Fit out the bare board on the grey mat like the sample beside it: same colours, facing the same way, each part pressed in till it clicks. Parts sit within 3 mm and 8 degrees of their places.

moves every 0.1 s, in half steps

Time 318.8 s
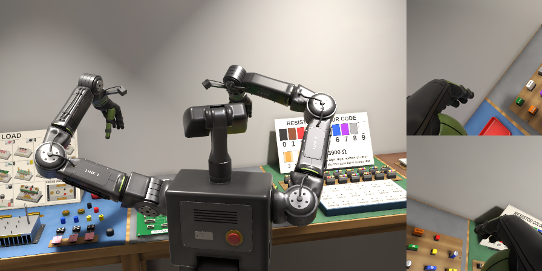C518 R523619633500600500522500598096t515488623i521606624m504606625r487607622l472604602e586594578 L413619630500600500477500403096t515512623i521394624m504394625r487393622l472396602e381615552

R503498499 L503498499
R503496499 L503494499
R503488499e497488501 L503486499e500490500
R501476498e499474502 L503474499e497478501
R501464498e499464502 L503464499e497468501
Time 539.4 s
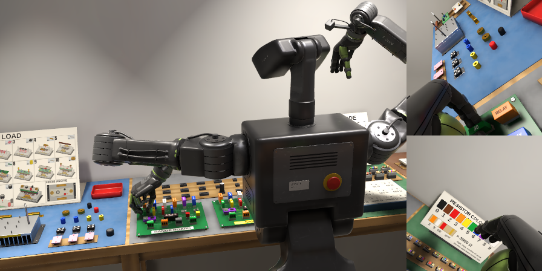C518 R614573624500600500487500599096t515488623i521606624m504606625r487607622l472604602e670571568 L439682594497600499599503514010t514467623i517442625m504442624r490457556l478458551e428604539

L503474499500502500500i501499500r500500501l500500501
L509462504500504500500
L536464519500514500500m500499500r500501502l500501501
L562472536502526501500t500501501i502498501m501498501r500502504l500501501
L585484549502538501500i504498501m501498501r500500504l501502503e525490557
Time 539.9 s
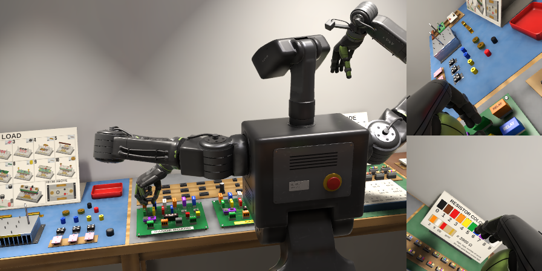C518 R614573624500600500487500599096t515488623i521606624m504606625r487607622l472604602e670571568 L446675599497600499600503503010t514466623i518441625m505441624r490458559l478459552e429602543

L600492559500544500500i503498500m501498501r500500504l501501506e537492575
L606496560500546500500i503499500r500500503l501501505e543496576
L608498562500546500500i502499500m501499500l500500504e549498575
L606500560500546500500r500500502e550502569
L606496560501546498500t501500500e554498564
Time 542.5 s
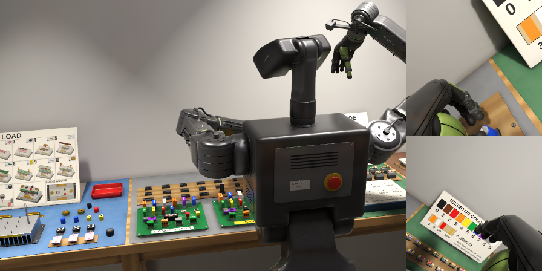C518 R615574624500600500487500599096t515488623i521606624m504606625r487607622l472604602e670571568 L544674656500600504511504401013t515467624i523439626m506439625r490460566l479461560e484603590

L493498496
hold
hold
hold
L499510497t500504500i501496500m500496500
L499520497499500502500
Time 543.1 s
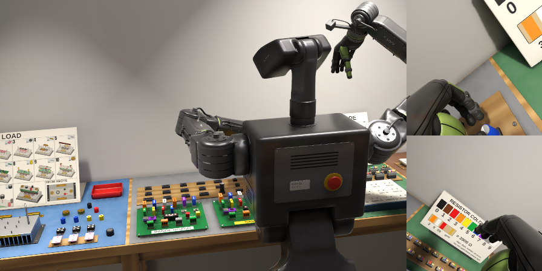C518 R615574624500600500487500599096t515488623i521606624m504606625r487607622l472604602e670571568 L544674656500600504511504401014t515467624i523439626m506439625r490460566l479461560e484604589

L499524497i500497500
L499522497
L499518497
L497512498
hold
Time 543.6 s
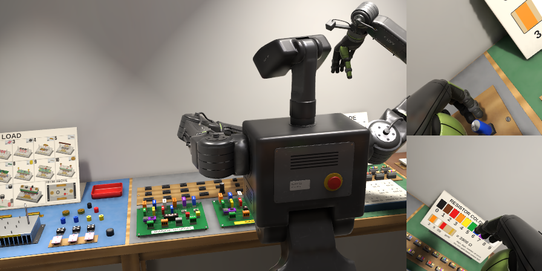C518 R615574624500600500487500599096t515488623i521606624m504606625r487607622l472604602e670571568 L544681656499600503511503401021t515471624i523435626m506435625r490460566l479461560e485608590

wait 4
L501496498
hold
hold
hold
Lt500496500i500505500m500505500
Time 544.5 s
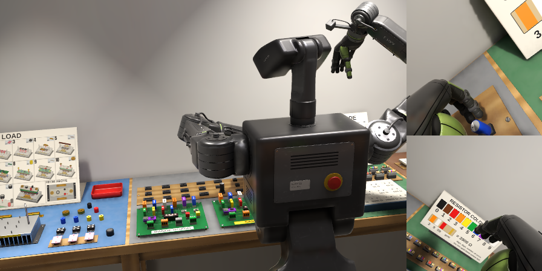C518 R615574624500600500487500599096t515488623i521606624m504606625r487607622l472604602e670571568 L544681656499600503511503401021t515471624i523435626m506435625r490460566l479461560e485608590

hold
Lt500496500i500506500m500505500
Lt500496500i500506500m500505500
Lt500501500i500506500m499500500
Lt500496499i500503499m500502499
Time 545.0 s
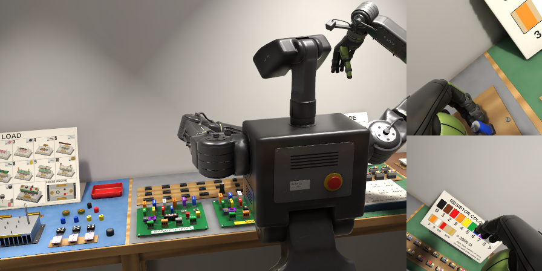C518 R615574624500600500487500599096t515488623i521606624m504606625r487607622l472604602e670571568 L544681656499600503511503401012t515469625i524442626m506440626r490460566l479461560e485608590

Lt501486495i499505497m500505497r500500498l500500498
Lt502482494i498506497m500507497r500500497
L497492498t502484495l501500497
L497482498i498508497m499508497r500500497
L498466496r500500497l501500497
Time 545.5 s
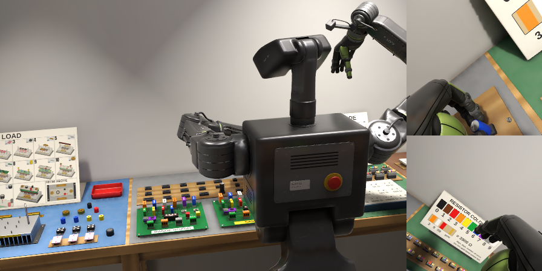C518 R615574624500600500487500599096t515488623i521606624m504606625r487607622l472604602e670571568 L544680656499600503511503401010t515466624i523442625m506441625r490460563l479461557e485607590

L494450494500504500500r500500497e487468498
L484446485500520500500e462460489
L464458471500544500500m500507497r500500497l500500498e427466476
L447476458500564500500t502484495m500508497l500500498e403476462
L436488451500574500500t502483494i499509497m500508496l500500498
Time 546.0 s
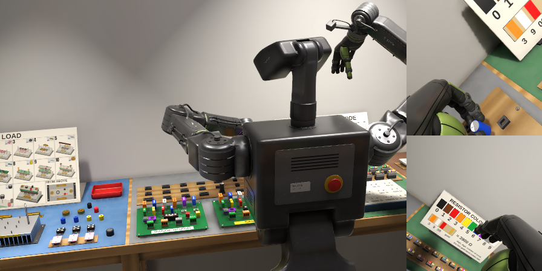C518 R615574624500600500487500599096t515488623i521606624m504606625r487607622l472604602e670571568 L537669650499600503481503402010t515466624i523442625m506441625r491460559l479460553e470598584

L441492454500572500500t502481493i499510496m500509495r499499498l500499498e418476453
L453502459497562501500t503479492i498511496m499510495e449464464
L463498466498554499500e467460471
L464498467500550500500r500498499l500499499e465486472
L462498467500550500500
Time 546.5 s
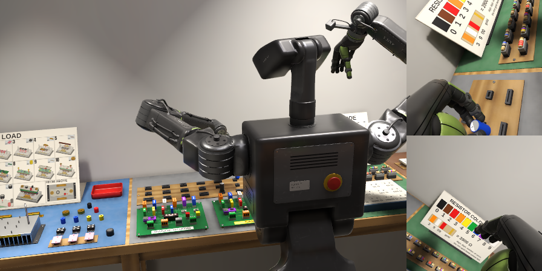C518 R614574624500600500487500599096t515488623i521606624m504606625r487607622l472604602e670571568 L525669641501600503435503424009t515466624i524443625m505441625r490459557l479459552e454591574

L460498466498550499500t502484495i498509497m501508497
L457500464498552499500r500499500
L453498459500560500500t502482493i498510496m500509496
L447498453500570500500t503479492i498511496m499511495
L441498452500576500500e487528487
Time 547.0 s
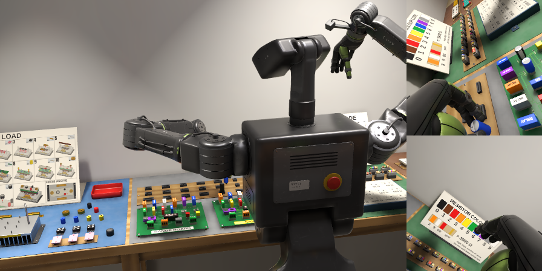C518 R614574624500600500487500599096t515488623i521606624m504606625r487607622l472604602e670571568 L512668630503600502404503473009t515466624i524443625m506441625r490457556l478459551e444604566

L438498449500580500500
L439498448500582500500
L437498447499584502500
L436498448499584502500e509500508
L437500447499582502500e510494514
